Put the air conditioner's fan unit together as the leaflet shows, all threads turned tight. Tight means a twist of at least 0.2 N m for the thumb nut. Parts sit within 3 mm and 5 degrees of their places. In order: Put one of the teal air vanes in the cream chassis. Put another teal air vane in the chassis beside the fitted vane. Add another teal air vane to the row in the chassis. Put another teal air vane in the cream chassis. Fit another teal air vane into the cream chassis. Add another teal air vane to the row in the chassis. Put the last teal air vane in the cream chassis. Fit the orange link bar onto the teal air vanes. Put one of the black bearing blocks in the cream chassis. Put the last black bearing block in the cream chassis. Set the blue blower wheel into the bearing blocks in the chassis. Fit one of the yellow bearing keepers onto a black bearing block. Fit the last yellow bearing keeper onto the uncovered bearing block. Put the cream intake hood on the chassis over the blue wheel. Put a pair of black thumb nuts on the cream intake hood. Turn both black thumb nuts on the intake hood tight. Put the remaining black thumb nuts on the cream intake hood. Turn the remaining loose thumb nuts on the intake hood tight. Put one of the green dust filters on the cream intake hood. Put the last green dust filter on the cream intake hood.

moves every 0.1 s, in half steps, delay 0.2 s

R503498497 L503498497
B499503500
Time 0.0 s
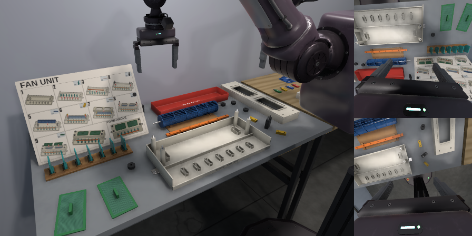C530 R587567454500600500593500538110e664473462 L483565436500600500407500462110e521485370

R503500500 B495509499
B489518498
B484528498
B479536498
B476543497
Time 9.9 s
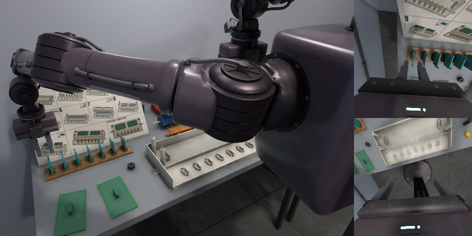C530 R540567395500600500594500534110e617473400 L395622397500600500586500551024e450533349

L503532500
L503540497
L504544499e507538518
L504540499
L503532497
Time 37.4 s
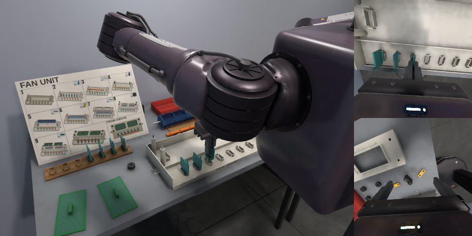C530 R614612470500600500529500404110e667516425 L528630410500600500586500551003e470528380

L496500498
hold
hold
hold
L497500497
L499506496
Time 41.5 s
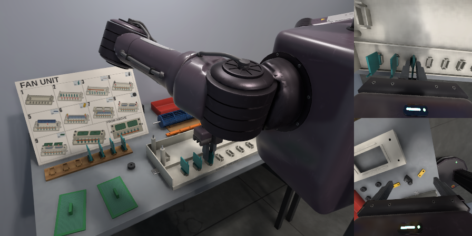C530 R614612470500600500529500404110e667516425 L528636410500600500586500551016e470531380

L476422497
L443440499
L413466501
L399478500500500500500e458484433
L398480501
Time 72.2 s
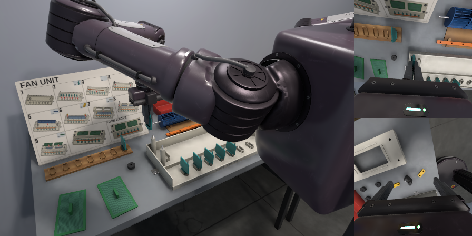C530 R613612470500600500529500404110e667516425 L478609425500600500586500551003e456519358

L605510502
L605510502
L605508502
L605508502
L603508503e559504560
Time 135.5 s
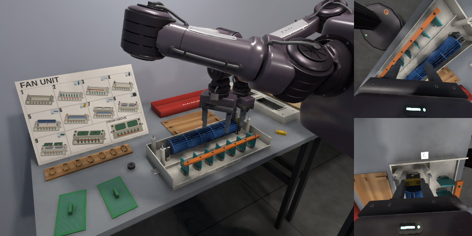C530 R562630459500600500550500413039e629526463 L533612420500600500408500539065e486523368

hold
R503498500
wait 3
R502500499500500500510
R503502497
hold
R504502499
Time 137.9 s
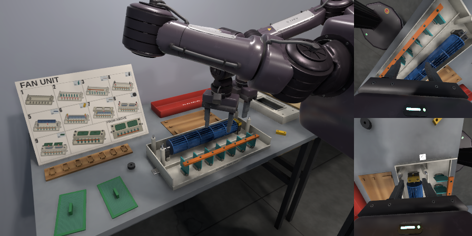C530 R565618462500600501545500411049e632521463 L537612421501600500408500539065e486522371

R588494567500546500500 L600504549500500500500e558484611
R587494565502548499500 L600504546e564492603
R584494562500546500500 L599502545e571498595
R584494562500546500500 L597504546e578504588
R586496564502546499500 L598510548e582510580
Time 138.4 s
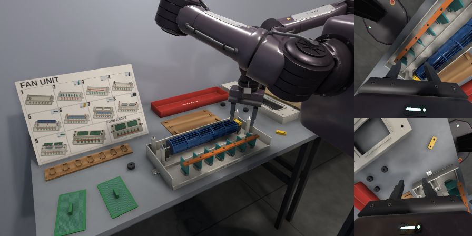C530 R587614479500600500505500400049e654518469 L562614435499600500408500539061e500517400

R586496566502546499500 L597516549e585516572
R584496565500546500500 L594526546e589522564
R583494563500546500500 L590536544e589528555
R582494562500546500500 L585548541
R572496554502540499500 L581554539
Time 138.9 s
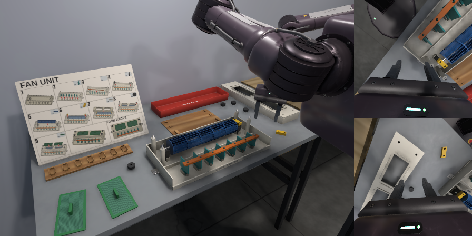C530 R611613498500600500461500408049e674520469 L589619448499600499408500539061e524520422

R554498538502530499500 L574558537
R532496522500518500500 L564556532
R512496508500508500500 L544544520
L523528512
L508512503
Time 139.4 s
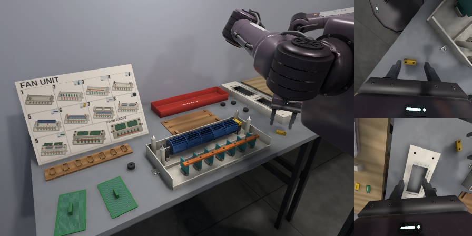C530 R626612509500600500436499423049e684521468 L610634458499600499408500539061e547532432

hold
hold
hold
hold
hold
R496498495 L495498497
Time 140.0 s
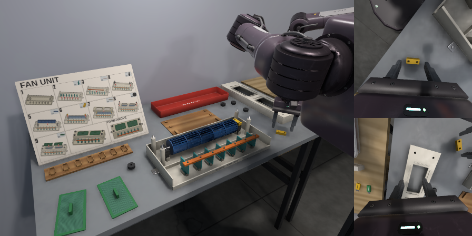C530 R626612509500600500436500423049e684521468 L612637460500600500408500539061e551535433

Le500494500
hold
L499500496
hold
hold
L500508497
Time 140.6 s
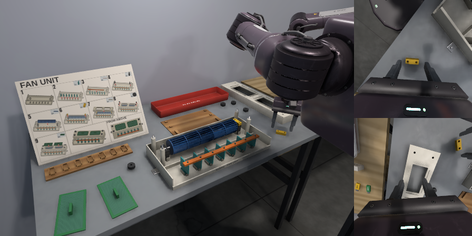C530 R626612509500600500436500423049e683521468 L611637460500600500408500539061e551534433

L503520497
L503526497
L500524497
L497516497
hold
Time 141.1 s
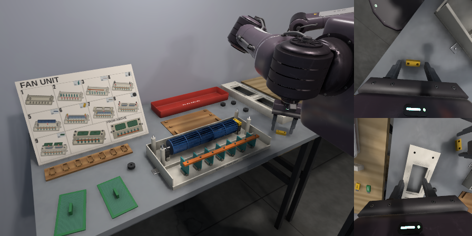C530 R626612509500600500436500423049e683521468 L612641459500600500408500539061e552536433

hold
L500498497500502500460
L500498497500502500460
L499498498500500500460
hold
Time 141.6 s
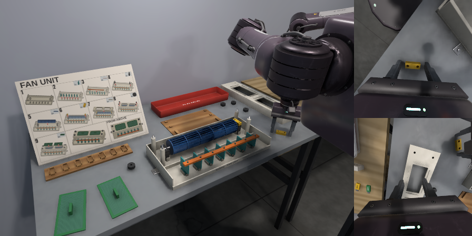C530 R626612509500600500436500423049e683521468 L612643459500600500408500539061e553538433

L499498498500500500460
L500498497500500500460
hold
hold
hold
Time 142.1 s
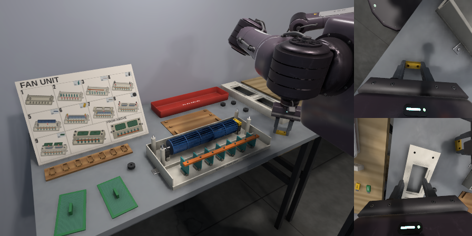C530 R626612509500600500436500423049e683521468 L612643459500600500408500539039e553538433

hold
L497478497
L497454497
L499428498e492454497
L499408498
L500398497
L500402497
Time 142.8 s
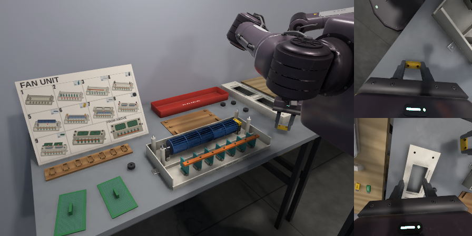C530 R626612509500600500436500423049e683521468 L612634459500600500408500539039e551532433

L499424498
L499448498e503464492
L499474496e505472493
L499492496
hold
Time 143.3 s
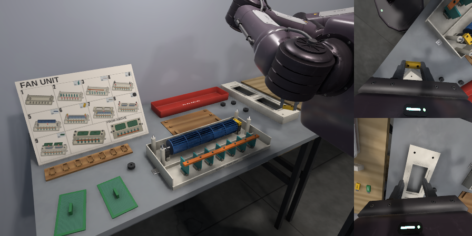C530 R626612509500600500436500423049e683522468 L612611460500600500408500539039e548519430

hold
B500500504
B500500516
B500501533
B500501548
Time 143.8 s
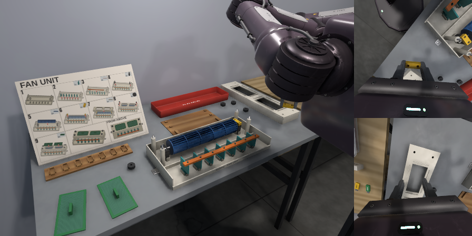C530 R624612509500600500437500423049e683522468 L611610459500600499408500538039e548517429

B500501559
B500501564
B500501564
B500501559
B500501550
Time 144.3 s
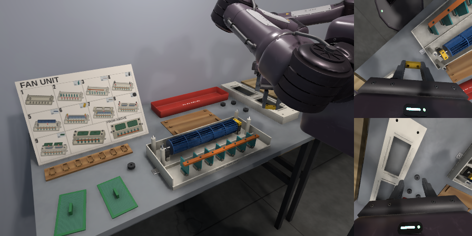C530 R593612507500600500454500411049e661522478 L590611456500600499402500519039e536517415

B500501536
B500500519
hold
hold
hold
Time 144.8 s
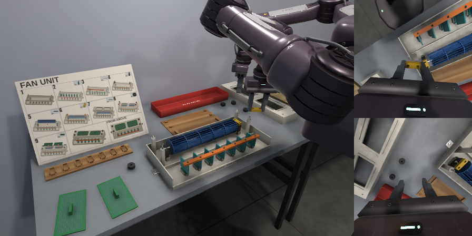C530 R572612502500600500467500406049e641522484 L577610451500600500400500504039e528517401

hold
hold
hold
hold
hold
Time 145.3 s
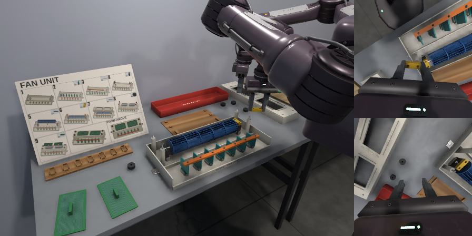C530 R573612503500600500467500406049e642522484 L577610451500600499400500505039e528517401

R508502505500516500522 L481500490500506500500
R517506513500536500500e504502501 L459500481500512500500
R527512522500556500500e511498500 L435502473500520500500
R535514532500574500500 L417502464500528500500
R542518538500584500500 L406502460500530500500
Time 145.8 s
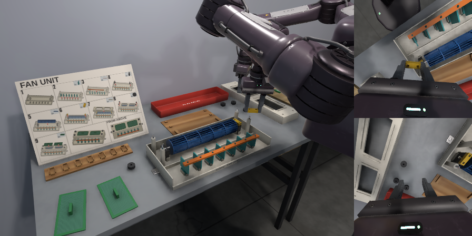C530 R576613505500600500450500414049e643522484 L571611449500600499401500511039e525517399

R544520539502588499500 L404504459500530500500
R543520537502590499500 L405504460500532500500e451484441
R543520537500590500500 L402504459500532500500e456482439
R543520537500588500500 L404502459500532500500
R544518539502588499500 L405504460500532500500
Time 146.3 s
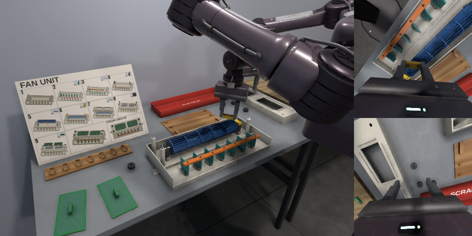C530 R587619516500600500402500478071e650527485 L545612439500600500408500540039e509513383

R544518539502588499500 L403504461500532500500
R543520537500588500500 L403504461500532500500e475492443
R541518536500586500500 L405504460501530502500e481492447
R538516533500580500500 L405502460501530502500e476506447
R530516523502560499500 L404502459500532500500e474522448
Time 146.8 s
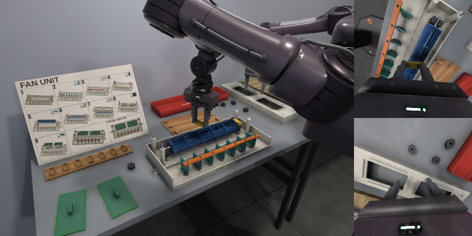C530 R599625528500600500419500559071e656533485 L518613428500600500425500566039e498511366

R517514513502536499500 L404508459500532500500e476532451
R507506506500516500500 L414524463500528500500e480534463
L430540470501524502500e483544483
L460546483501514502500e488540496
L486540492
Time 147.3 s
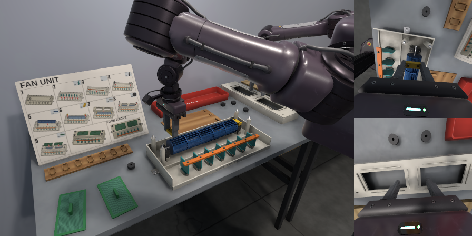C530 R604629533500600500449500586071e657537485 L493618418500600500446500584039e492516351

R503498497 L499522498501502502500
hold
hold
hold
hold
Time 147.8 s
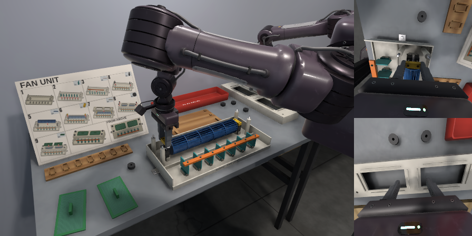C530 R605629533500600500448500586071e657537485 L489625417499600500450500586039e490522350

L501502497
L501508496499500498500
L501510496
L501510497
L501508497
L501508497
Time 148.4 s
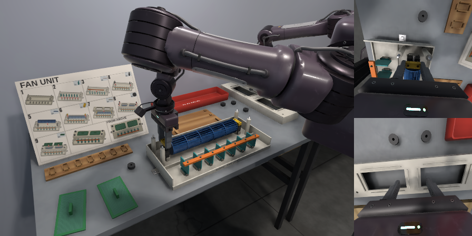C530 R604629533500600500448500586071e657537485 L489626417500600500450500586039e490523350

L499510498
L499510498
L501510497
L501508497
hold
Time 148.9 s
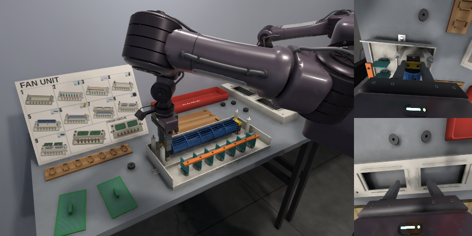C530 R604629533500600500448500586071e657537485 L489629417500600500450500586039e490524351

hold
L499498498
hold
hold
L501500497
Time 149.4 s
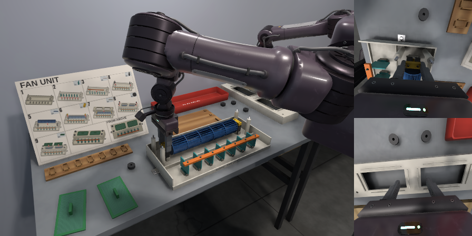C530 R604629533500600500448500586071e657537485 L489630417500600500450500586039e490525351

L501500497500500500510
R501508497
R501524497 L501502497
R501534497
R500532500
R499520498
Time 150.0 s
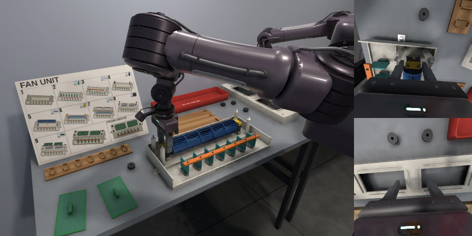C530 R605632533500600500448500586071e656538486 L489630417500600499450500586049e490525351

R501508496
hold
hold
L501498497
R499496498502502499460
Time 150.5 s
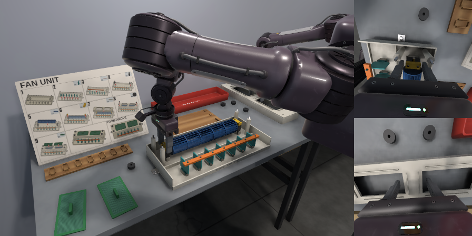C530 R605637533500600500448500586071e655540486 L489630417500600500450500586049e490525351

R499496498502502499460
R501498497500500500460
hold
R501498497500500500460
R501498497500500500460
R501498497500500500490
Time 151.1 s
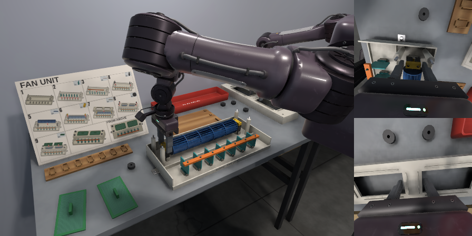C530 R605636533500600500449500586050e655540486 L489630417500600499450500586049e490525351

R501498497500500500490
R501498497500500500490
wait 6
L501498497
hold
hold
R501478497 L501480497
R499456496 L499458496
R488432485501494502500e504464501 L488436490
R481418471501488502500e501444497 L472426481
R462428450500478500500e490446497 L444442469
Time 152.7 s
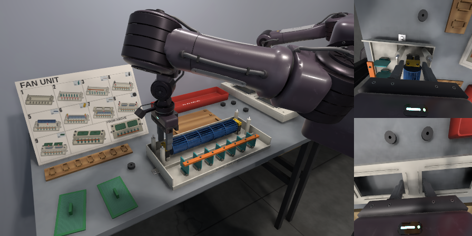C530 R604632533500600500449500586048e656538486 L489626417500600500450500586049e490523350

R447450430501470497500 L419470459
R436466423501466497500e472474500 L407488455
R435474422500464500500e463468499 L406494453
R437474421498464501500 L411494456
R440472422498464501500 L420492457
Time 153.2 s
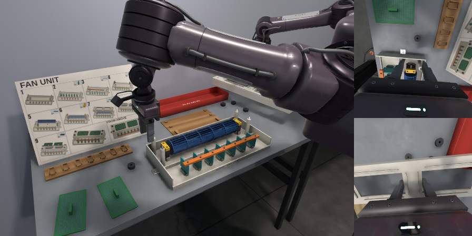C530 R593617519501600501431500572048e655527485 L472614409500600500450500586049e490519341

R440472422500464500500e451472494 L441494466
R437474421501464502500e445464490 L460496478
R438474423500464500500e443470489 L481498488
R440476422498464501500e438480489
R440484422498464501500
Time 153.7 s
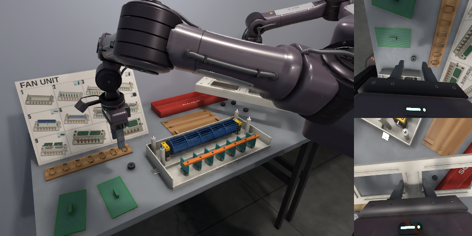C530 R575610497500600501410500544048e645518483 L453612399500600500450501586049e490519338

R437494421500464500500
R437498421500464500500
R437498421501464502500 L502498499
R437496421501464502500
R439496420500462500500e426494465
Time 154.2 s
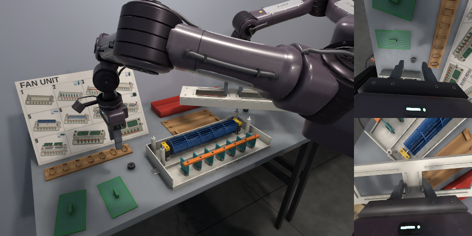C530 R557608476501600500400501509048e627515479 L452613399500600499450501586049e490519338

R440498422498462501500e425494459
R438498423499464503500
R438496423501464502500
R440500424500466500500
R448518434500470500500
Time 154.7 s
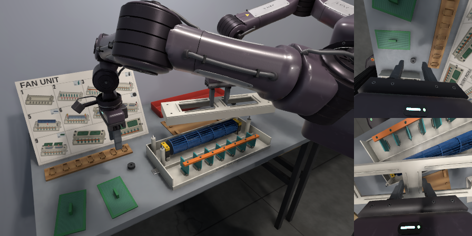C530 R539608454500600500404500473048e608514470 L452613398500600499450501586049e490519338

R461538446501476502500
R481542471501486502500
R497536492
R503520503
R504504501
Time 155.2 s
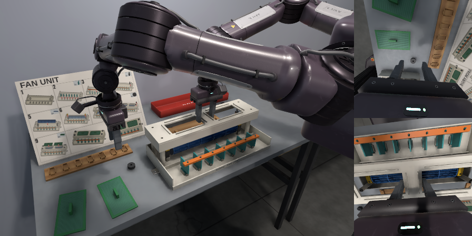C530 R526615438500600501414501450048e593518458 L452613398500600500450500586049e490519338

hold
hold
hold
hold
R505496502 L504496501
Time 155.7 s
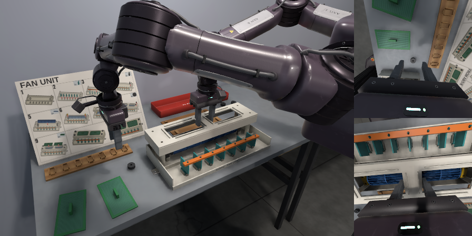C530 R526618438500600501413500450048e592520458 L452612399500600499450500586049e490519338

R508496504
L504498501
L504498501
hold
hold
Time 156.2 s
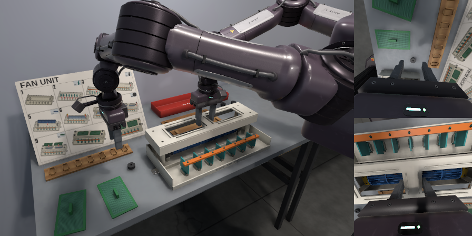C530 R526618438500600501413500450048e593520459 L452612399500600499450501586049e490519338

R502500499
R502504499
R503506497
R503506497498500501500
R504506499
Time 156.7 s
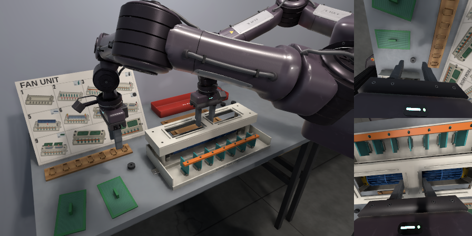C530 R526619438500600501413500450048e592520459 L452612399500600499450501586049e490519339

R504508501
R503508501
R502506499
R504506499
R504506499
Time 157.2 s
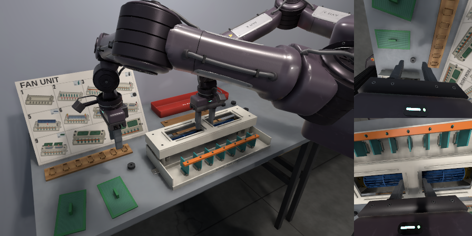C530 R526622438500600500413500450048e592522459 L452612399500600499450501586049e490519339

R504506501
R503506501
R502506499
hold
hold
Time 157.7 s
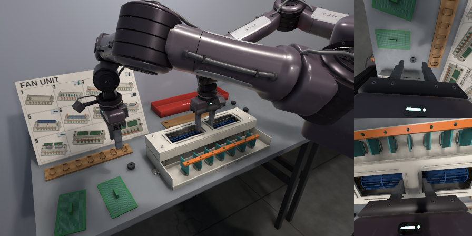C530 R526624438500600500413500450048e592524459 L452612399500600499450500586049e490519339

R502498499
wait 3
R504498499500500500513 L510510503502494499497
R504502499 L515528507502486499500
L522550509500476500500
L529564515500470500500
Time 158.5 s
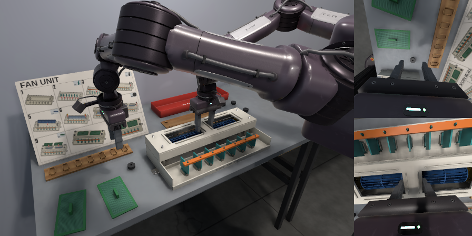C530 R526624438500600500413500450048e591524458 L452613399500600500448500586049e490520338

L530570519500468500500e493548522
L530566517501468502500e494550519
L523552511501476502500e497534516
R504494499 L515532505500488500500
R504476501 L507514502500496500500
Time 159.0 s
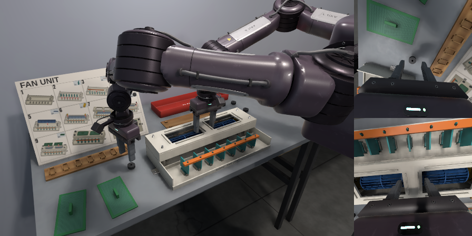C530 R526624438500600500413500450061e591524458 L459631403500600500427500568046e488530342

R508460505500498500486
R530458530500484500500
R551464558500468500500
R566480576500458500500 L504496501
R573492582500454500500
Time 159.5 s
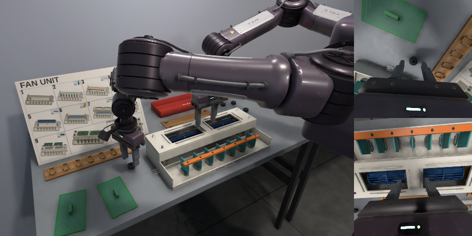C530 R528618441500600500416500445061e595519461 L460636404500600500423500564046e488532343

R575496583500452500500e564474536
R573496582500452500500e564474530
R573498582500452500500e563480526
R575498581500452500500e565492527
R574498581500452500500e569514532
